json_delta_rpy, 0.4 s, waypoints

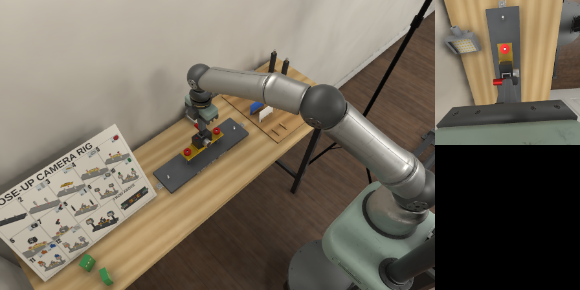R 641 237 171, 1 1 -100, -100 -1 -1, 0. Base. Camera 85 679 1060, 42 -39 -82, -67 -74 1

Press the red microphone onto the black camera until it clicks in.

{"arm": {"position": {"x": 0.6, "y": -1.1, "z": 2.4}, "rotation": {"roll": -0.2, "pitch": 0.7, "yaw": 0.0}}, "base": {"forward": 0.0, "left": 0.3, "turn_left": 0.0}}
